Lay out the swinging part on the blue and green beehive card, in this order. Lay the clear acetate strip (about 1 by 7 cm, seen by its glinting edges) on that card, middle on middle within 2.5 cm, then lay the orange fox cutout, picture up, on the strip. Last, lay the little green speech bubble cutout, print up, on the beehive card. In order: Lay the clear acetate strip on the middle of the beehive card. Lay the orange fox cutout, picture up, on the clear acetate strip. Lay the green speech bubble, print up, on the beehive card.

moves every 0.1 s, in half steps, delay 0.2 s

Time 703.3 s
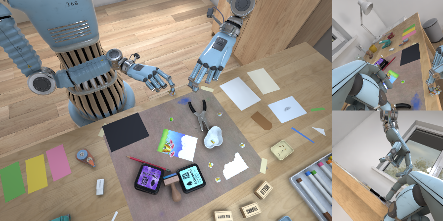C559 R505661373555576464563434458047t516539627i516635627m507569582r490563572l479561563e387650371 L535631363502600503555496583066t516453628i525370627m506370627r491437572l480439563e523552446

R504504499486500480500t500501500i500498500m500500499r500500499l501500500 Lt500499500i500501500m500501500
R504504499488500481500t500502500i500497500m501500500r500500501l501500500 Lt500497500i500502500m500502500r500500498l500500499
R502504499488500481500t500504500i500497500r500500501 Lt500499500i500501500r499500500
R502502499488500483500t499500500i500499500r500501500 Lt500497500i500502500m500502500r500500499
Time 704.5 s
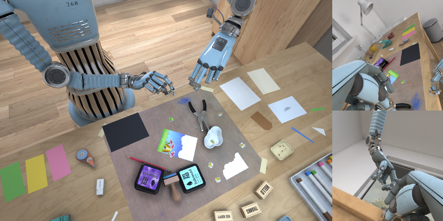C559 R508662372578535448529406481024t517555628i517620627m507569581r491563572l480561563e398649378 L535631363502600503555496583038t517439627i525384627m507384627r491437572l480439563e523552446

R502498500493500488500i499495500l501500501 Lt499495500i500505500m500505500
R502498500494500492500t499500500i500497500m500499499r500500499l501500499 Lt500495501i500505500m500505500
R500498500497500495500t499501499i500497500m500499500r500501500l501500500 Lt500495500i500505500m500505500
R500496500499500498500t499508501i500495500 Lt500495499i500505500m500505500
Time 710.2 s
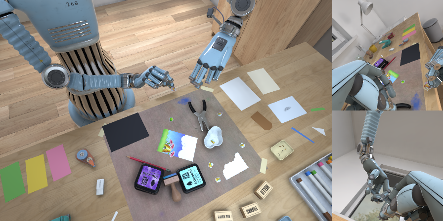C559 R510650370582527449523404486000t518582626i519594627m506571580r490565558l478562551e399646373 L536631363502600503555496583012t516425626i525397628m507397627r491437572l480439563e523552446

R502486484513484530500
R502484484513484530500
R502484484513484530500
R502486484513484530500e484462447
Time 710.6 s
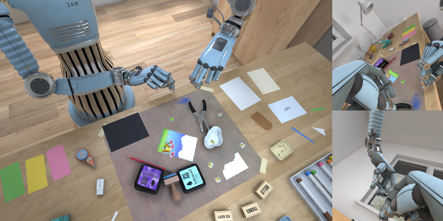C559 R510649367578549461545413481000t518582626i519594627m506571580r490565558l478562551e390644360 L535631363502600503555496583012t516425626i525397628m507397627r491437572l480439563e523552446

R504488483513486530500
R505488481513486530500
R505490470512486528500
R505490454509490521500
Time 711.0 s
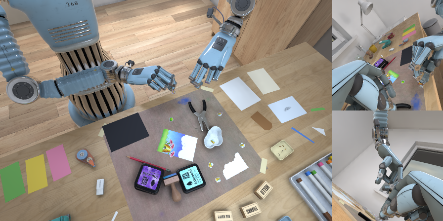C559 R510646364568569475566428480000t518582626i519594627m506571580r490565558l478562551e386636349 L535630363502600503555496583012t516425626i525397628m507397627r491437572l480439563e523552446

R508494434507494514500
R510496418504496509500e493450463
R509498403e491460471
R509500397
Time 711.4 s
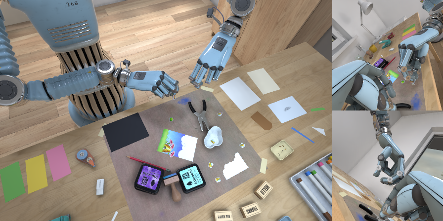C559 R511645355557581485578441481000t518582626i519594627m506571580r490565558l478562551e386624339 L535631363502600503555496583012t516425626i525397628m507397627r491437572l480439563e523552446

R511506396
R511510398
R509518412
R507524428
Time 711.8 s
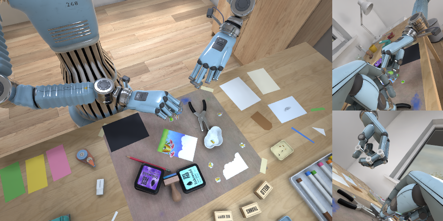C559 R514646333556582487580442481000t518582626i519594627m506571580r490565558l478562551e384618334 L535631363502600503555496583012t516425626i525397628m507397627r491437572l480439563e523552446

R504526451
R501524469
R501516488
R500508498t499506498i501492498m500499497
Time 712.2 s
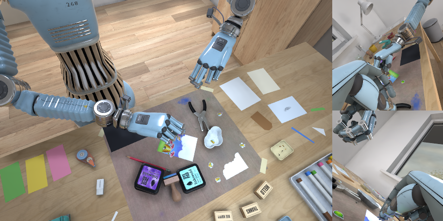C559 R515650317556582487580442481000t518582626i519594627m506571580r490565558l478562551e386622337 L535631363502600503555496583012t516425626i525397628m507397627r491437572l480439563e523552446

Rt499502499i500497499m500500499
Rt500499500i500501500m500499500l500500501
Rt500498500i499503500m500499500l500500501
Rt500496500i499505500l501500500
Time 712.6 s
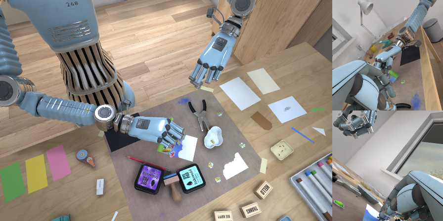C559 R515653315556582487579442481000t518581626i519593627m506571580r490565558l478562551e387625340 L535631363502600503555496583012t516425626i525397628m507397627r491437572l480439563e523552446

Rt498491500i498511500m500499500r501497504l502498504
Rt498496500i498509500m500498501r500499504l501500504
Rr500499509l501499507
Rt499501500l501500504
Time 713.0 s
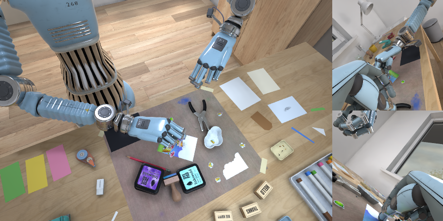C559 R515653315556582486579442481000t518574627i518600627m506571581r490564559l478562553e387625340 L535631363502600503555496583012t516425626i525397628m507397627r491437572l480439563e523552446

R498498500r500500503l501501503
R496498499t498496500m501500500r500500503l501500502
Rt499498500l501500502
R496500501t499500499r500500503
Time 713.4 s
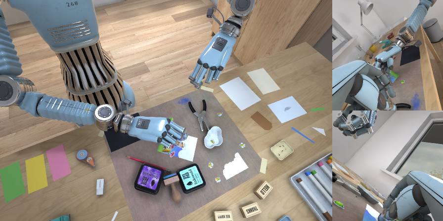C559 R515653315556582486579442481000t518574627i517606627m506569582r490563567l479561559e387625340 L535631363502600503555496583012t516425626i525397628m507397627r491437572l480439563e523552446

Rr500500503l501500502
R496500501t499500500
R493498502
R486496505
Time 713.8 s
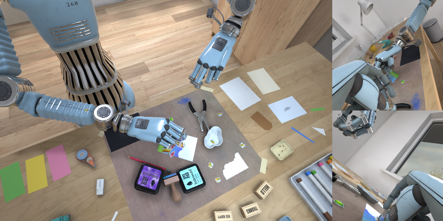C559 R515653315556582486579442481000t517573626i517606627m507569581r491563571l479561562e386625339 L535631363502600503555496583012t516425626i525397628m507397627r491437572l480439563e523552446

R473486508
R459472508t499500500i500501500
R443454513e439446454
R430442516501500502500e430430450
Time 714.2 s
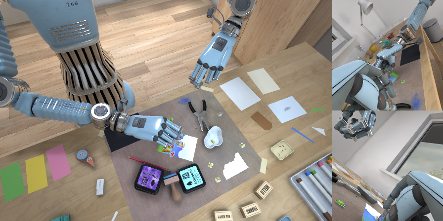C559 R511651316556582486579442481000t517572627i516606627m507569581r491563572l479561563e383624337 L536631363502600503555496583012t516425626i525397628m507397627r491437572l480439563e523552446

R418442515503504505500e424420457
R412448515502508509500
R406454512503514511500
R403462511507516514500t500499500
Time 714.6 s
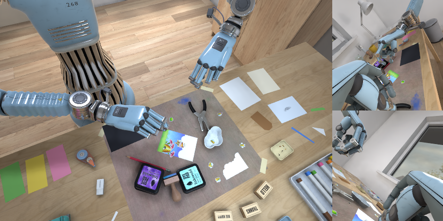C559 R499642319555582486580443480000t516571627i517607627m507569582r491563572l479561563e368611328 L535631363502600503555496583012t516425626i525397628m507397627r491437572l480439563e523552446

R405468510506516516500t500500499
R412470507504516516500e441428496
R433476506503512511500t500501500e457442500
R458484504502508509500
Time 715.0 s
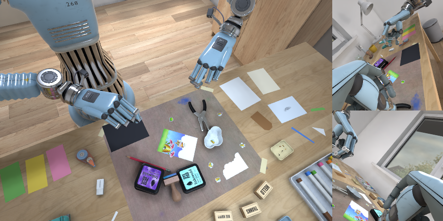C559 R476632321545588483581452468000t516571626i517607627m507569582r491563572l479561563e352595324 L535631363502600503555496583012t516425626i525397628m507397627r491437572l480439563e523552446

R479490501501504504500
hold
R500500500
hold
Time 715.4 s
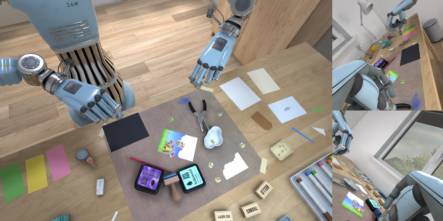C559 R465628322539590481582457461000t516571627i517607627m507569582r491563572l479561563e345586325 L535631363502600503555496583012t516425626i525397628m507397627r491437572l480439563e523552446

hold
L499498496
L496498483498496500500
L492498465494490501500
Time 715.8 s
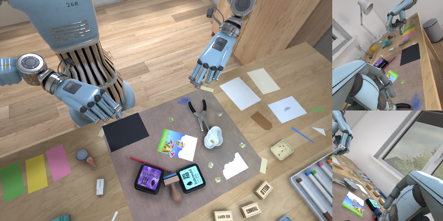C559 R465628322539590482582457461000t517571627i517607627m507569582r491563572l479561563e345586325 L535631363502600503555496583012t516425626i525397628m507397627r491437572l480439563e523552446

L487498452491484502500
L483496436489478501500
L479496427489472503500
L476494420488466505500
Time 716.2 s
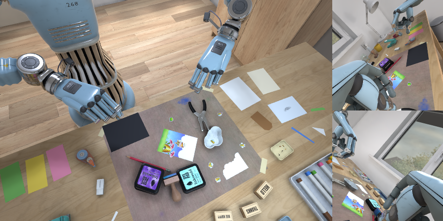C559 R465628322539590482582457461000t517571627i517607627m507569582r491563572l479561563e345586325 L534630356501600499549500587012t516425626i525397628m507397627r491437572l480439563e523552444

L474496420488462505500
L474500423490458508500
L472504431493454511500
L471510441495452511500
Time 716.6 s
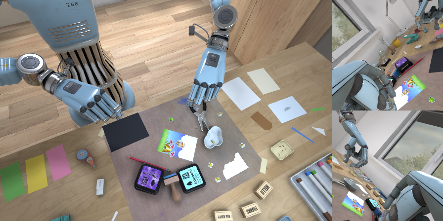C559 R465628322538590481582457461000t517571627i517607627m507569582r491563572l479561563e345586325 L529629338499600492526508596012t516425626i525397628m507397627r491437572l480439563e523551439

L470516455498450510500
L469522474502450509500
L471526491506452508500e497508468
L472530503509454506500
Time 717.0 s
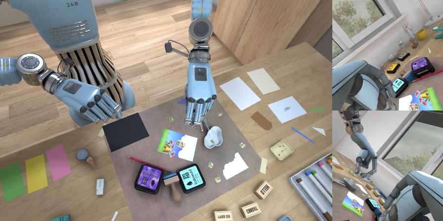C559 R465628322539590482582457461000t517571627i517607627m507569582r491563572l479561563e345586325 L523632325494599488490512599012t516425626i525397628m507397627r491437572l480439563e522551431

L475534519511458505500
L477530527512462501500
L477526534513468499500e496508474
L481520535513472499500
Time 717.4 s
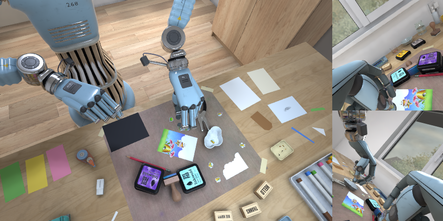C559 R465628322539590482582457461000t517571627i517607627m507569582r491563572l479561563e345586325 L517638325493599491460505591012t516425626i525397628m507397627r491437572l480439563e521552424

L486516534511478497500
L489512528509484496500
L493508519507490498500
L498504510504494499500
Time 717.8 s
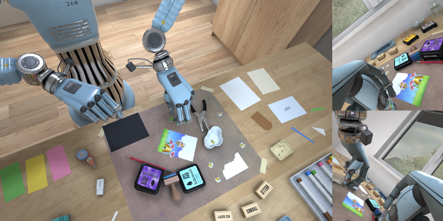C559 R465628322539590482582457461000t517571627i517607627m507569582r491563572l479561563e345586325 L513643332494600498439498579012t516425626i525397628m507397627r491437572l480439563e520553419

hold
hold
hold
L498506500
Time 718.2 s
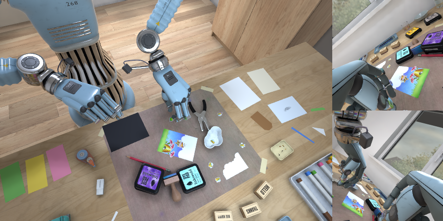C559 R465628322539590482582457461000t517571627i517607627m507569582r491563572l479561563e345586325 L512645336496600502433496574012t516425626i525397628m507397627r491437572l480439563e519553417

L498516500
L500530500500502500500
L500538500
L500536500
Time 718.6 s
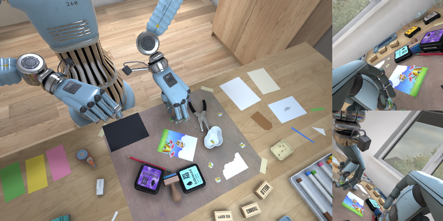C559 R465628322539590482582457461000t517571627i517607627m507569582r491563572l479561563e345586325 L512647336496600502434496575012t516425626i525397628m507397627r491437572l480439563e519554416

L500530500
L500520500
L500510500
hold
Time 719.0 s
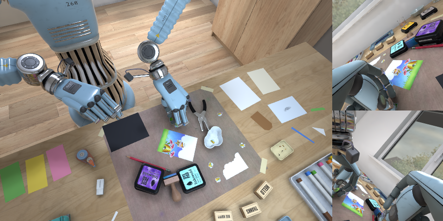C559 R465628322539590482582457461000t517571627i517607627m507569582r491563572l479561563e345586325 L512655336496600502434496575012t516425626i525397628m507397627r491437572l480439563e520559414

hold
L500500502
L500504502
L500506502
L500506500
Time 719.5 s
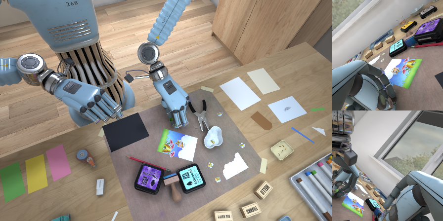C559 R465628322539590482582457461000t517571627i517607627m507569582r491563572l479561563e345586325 L512656336496600502434496575012t516425626i525397628m507397627r491437572l480439563e520560413

hold
L500506502500500500500
Lt500497500i500504500m500505500
Lt500495500
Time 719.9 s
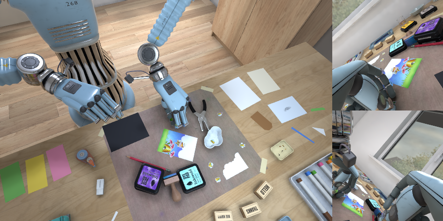C559 R465628322539590482582457461000t517571627i517607627m507569582r491563572l479561563e345586325 L512656336496600502434496575011t516425626i525398627m507397627r491437572l480439563e520561413

Li500504500m500505500
L497506503i500504501m500505500
L500508502t500503500i500504500m500505500
Li500504500
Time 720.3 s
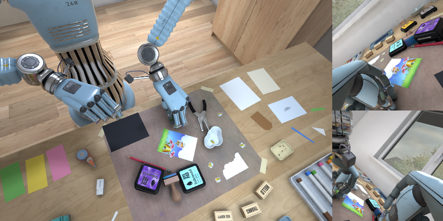C559 R465628322539590482582457461000t517571627i517607627m507569582r491563572l479561563e345586325 L512656336496600501434496575003t516421626i525402627m507403627r491437572l480439563e520561413

Lm500499500
Lt500497500
Lt500497500
Lt500500501
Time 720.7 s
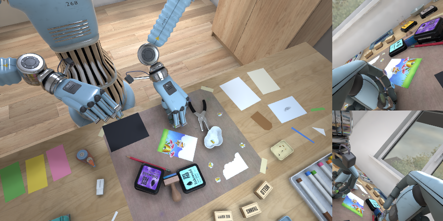C559 R465628322539590482582457461000t517571627i517607627m507569582r491563572l479561563e345586325 L512656336496600501434496575000t516423626i525406627m507406627r491437572l480439563e520561413

Lt500504500
Lt500501500
Lt500497499m500501500r500500499
L499508504t501492498i500501500m500502500r500500497l500500498
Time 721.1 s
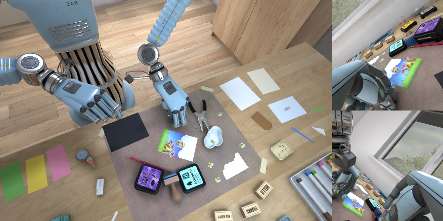C559 R465628322539590482582457461000t517571627i517607627m507569582r491563572l479561563e345586325 L512656335496600502434496575001t516423627i525407627m507405627r491437572l480439563e520561413

Lt501492497i499503499m499504499r500501496l501500496
Lt500496499i499502500m500502500r500501496
L500508502r500500496l501500497
Lt500497499r499500496l500500497
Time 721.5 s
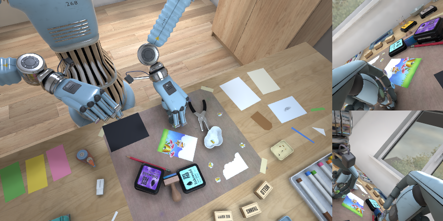C559 R465628322539590482582457461000t517571627i517607627m507569582r491563572l479561563e345586325 L512656336496600501434496575000t516417625i525407626m506406626r491438569l480439560e520562413

Lt501496498m500502499r499500496l500500497
Lt501495498i500503499r499500496l500500497
Lm499503499l501500497
Lt501494498r500499497l501499497
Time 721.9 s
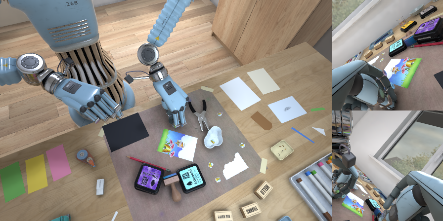C559 R465628322539590482582457461000t517571627i517607627m507569582r491563572l479561563e345586325 L512656336496600501434496575000t516418625i525407627m507406627r491438565l479439557e520561413

Lr500499497l500499497
Ll500499497
L501498502r499499498
L501488502
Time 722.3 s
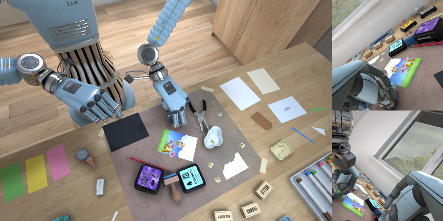C559 R465628322539590482582457461000t517571627i517607627m507569582r491563572l479561563e345586325 L512656336496600502434496575000t516417625i526408626m506407626r491438560l478438552e520561413

L500474500500498498500r499498498
L498466500
L500470500r500498499
L500480500
